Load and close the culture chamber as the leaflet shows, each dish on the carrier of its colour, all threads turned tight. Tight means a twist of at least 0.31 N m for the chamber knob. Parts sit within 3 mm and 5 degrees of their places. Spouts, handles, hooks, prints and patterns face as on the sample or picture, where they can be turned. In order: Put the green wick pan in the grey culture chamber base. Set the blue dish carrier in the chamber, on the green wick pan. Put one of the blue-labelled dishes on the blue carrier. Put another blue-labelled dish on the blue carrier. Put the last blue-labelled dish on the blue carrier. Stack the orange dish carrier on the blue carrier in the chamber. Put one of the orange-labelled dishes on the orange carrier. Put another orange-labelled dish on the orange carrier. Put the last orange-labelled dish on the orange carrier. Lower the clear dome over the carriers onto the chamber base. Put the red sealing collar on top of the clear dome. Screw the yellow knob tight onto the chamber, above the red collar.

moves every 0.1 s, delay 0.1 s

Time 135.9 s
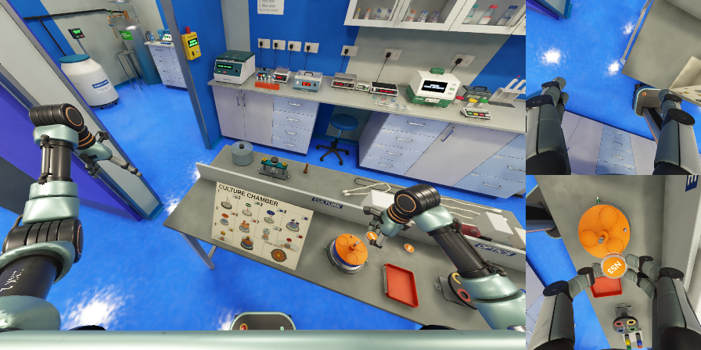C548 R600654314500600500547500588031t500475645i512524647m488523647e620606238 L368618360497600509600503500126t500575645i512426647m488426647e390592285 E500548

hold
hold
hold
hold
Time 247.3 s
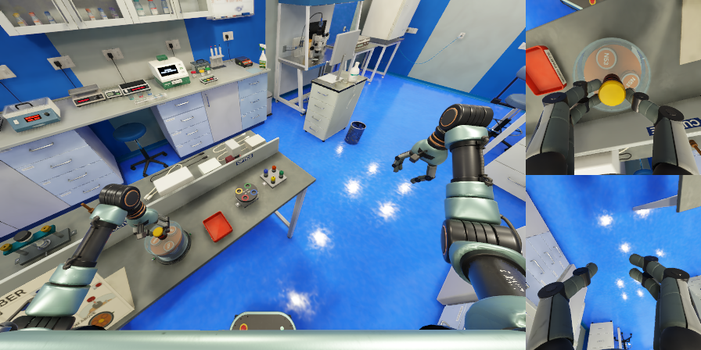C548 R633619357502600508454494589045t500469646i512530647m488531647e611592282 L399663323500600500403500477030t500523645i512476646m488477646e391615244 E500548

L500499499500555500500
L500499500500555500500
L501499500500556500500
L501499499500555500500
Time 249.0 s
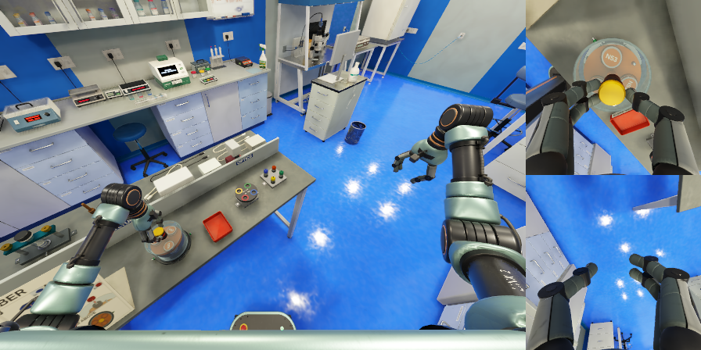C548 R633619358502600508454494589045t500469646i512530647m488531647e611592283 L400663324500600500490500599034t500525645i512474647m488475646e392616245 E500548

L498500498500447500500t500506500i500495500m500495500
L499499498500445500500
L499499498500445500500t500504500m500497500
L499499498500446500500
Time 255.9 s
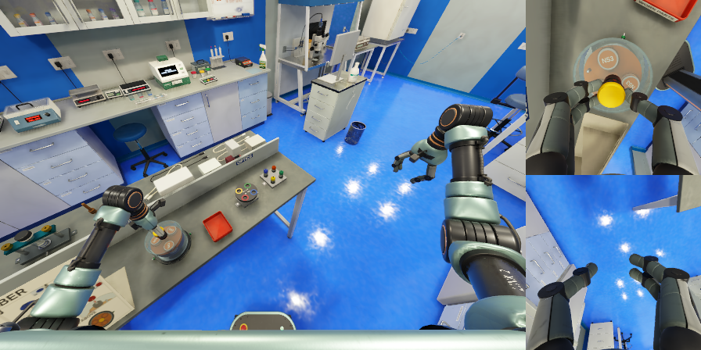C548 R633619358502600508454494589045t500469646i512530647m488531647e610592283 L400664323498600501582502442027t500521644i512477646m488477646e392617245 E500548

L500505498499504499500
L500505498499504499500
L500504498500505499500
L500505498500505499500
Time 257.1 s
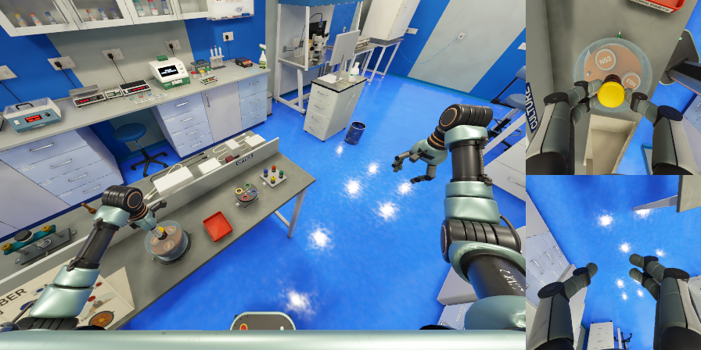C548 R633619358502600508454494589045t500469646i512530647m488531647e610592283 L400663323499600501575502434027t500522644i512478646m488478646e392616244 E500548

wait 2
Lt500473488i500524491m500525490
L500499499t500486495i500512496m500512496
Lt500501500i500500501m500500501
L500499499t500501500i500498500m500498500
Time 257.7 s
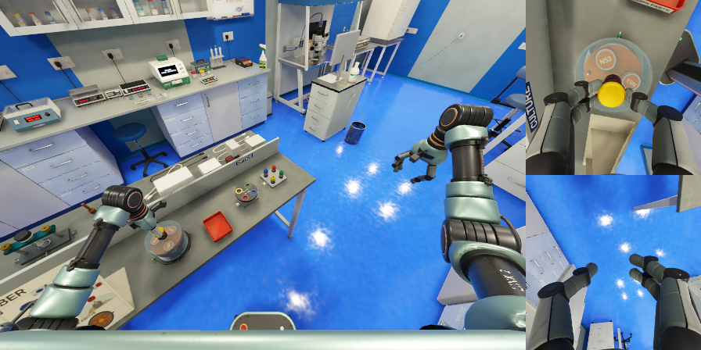C548 R633619358502600508454494589045t500469646i512530647m488531647e611592283 L400663323499600501575502434028t500522645i512477646m488477646e392616244 E500548

Lt500502500i500497500m500497500
Lt500503500i500497500m500497500
L500497499t500508500i500492500m500492500
L501485500500500499500t500508500m500492500
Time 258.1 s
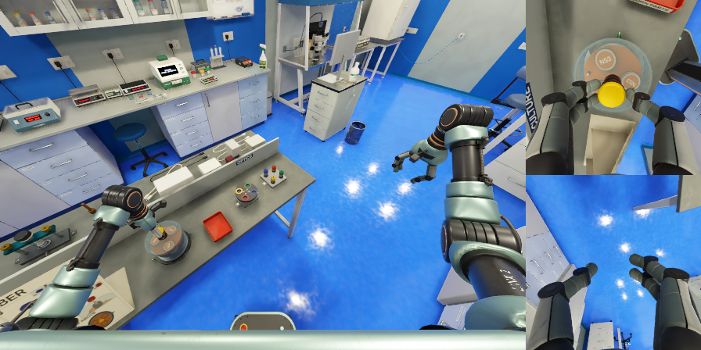C548 R633619358502600508454494589045t500469646i512530647m488531647e611592283 L400663323499600501574501433035t500526645i512474646m488474647e392616244 E500548

L506472501
L519471506500500499500m500498500
L533477510501500499500t500501501
L541483513505500499500
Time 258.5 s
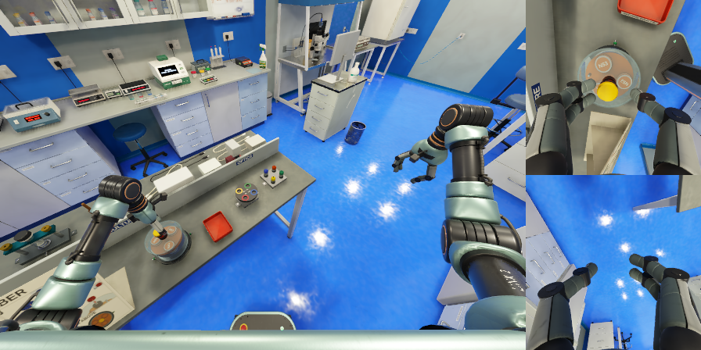C548 R633619358502600508454494589045t500469646i512530647m488531647e611592283 L406653325500600501574500433049t500533645i512468647m488467647e393616248 E500548

L541488512509500499500
L537490510510500499500
L531492508509500499500
L525494507507500499500
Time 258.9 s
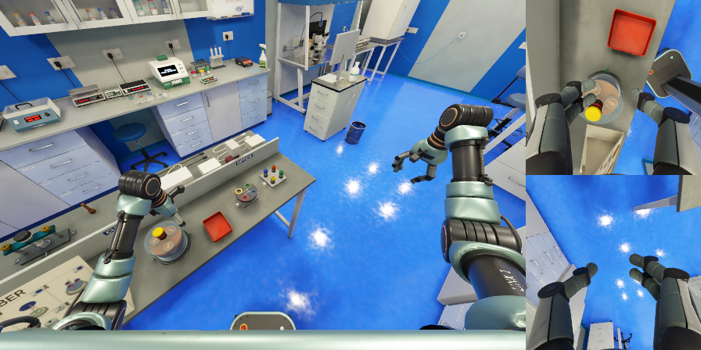C548 R633619357502600508454494589045t500469646i512530647m488531647e610592282 L423648331502599513574508434049t500533646i512467647m488467647e409625252 E500548

L520495506506500500500
L511497503
L504499500
hold
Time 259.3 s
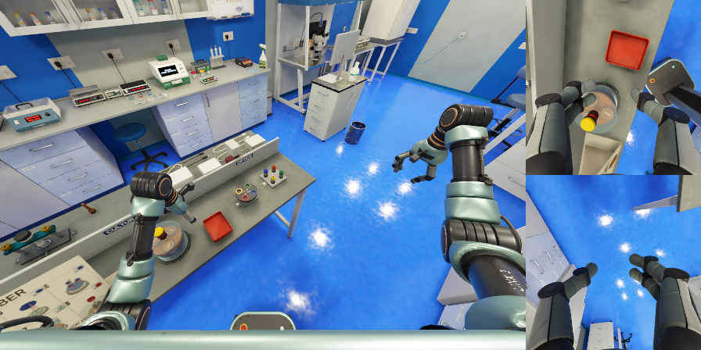C548 R633619357502600508454494589045t500469646i512530647m488531647e610592283 L431646333502598520574512434049t500533646i512467647m488467647e421629253 E500548

hold
hold
hold
L499500499
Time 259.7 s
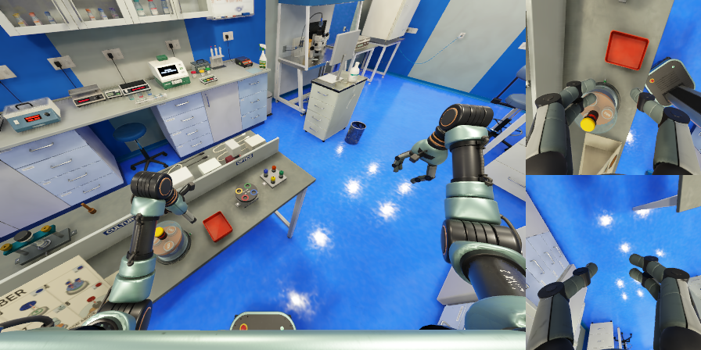C548 R633619358502600508454494589045t500469646i512530647m488531647e611592283 L431646333502598520574512434049t500533646i512467647m488467647e422629253 E500548

hold
L498500499
hold
hold
hold
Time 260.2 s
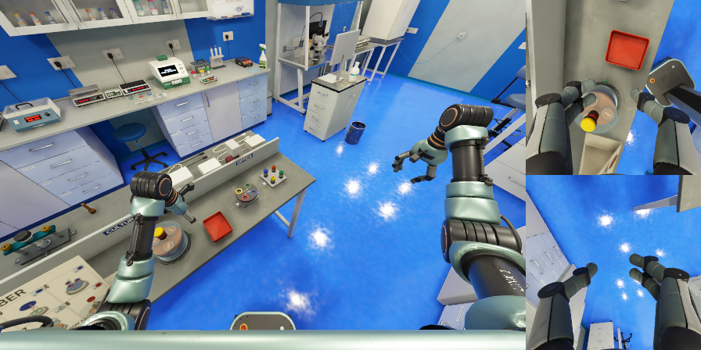C548 R633619357502600508454494589045t500469646i512530647m488531647e611592282 L430647333502598520574512434049t500533646i512467647m488467647e421629253 E500548

hold
hold
hold
hold
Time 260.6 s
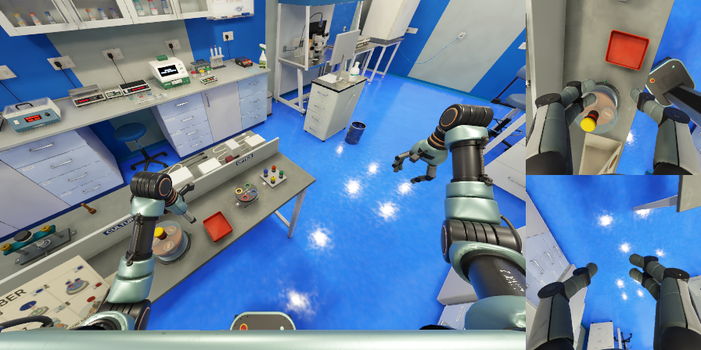C548 R633619357502600508454494589045t500469646i512530647m488531647e611592283 L430647333502598520574512434049t500533646i512467647m488467647e421629253 E500548

hold
hold
hold
hold
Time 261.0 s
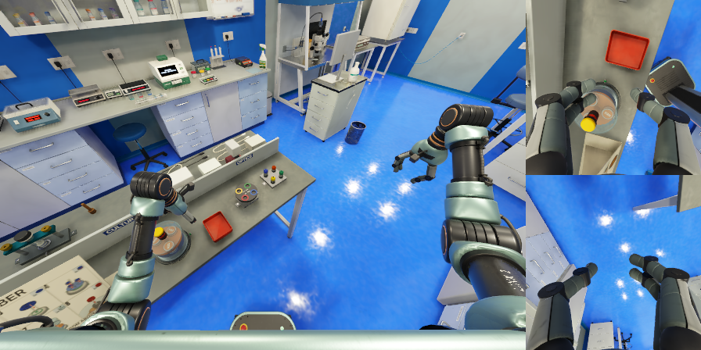C548 R633619357502600508454494589045t500469646i512530647m488531647e611592283 L430647333502598520574512434049t500533646i512467647m488467647e421629253 E500548

done
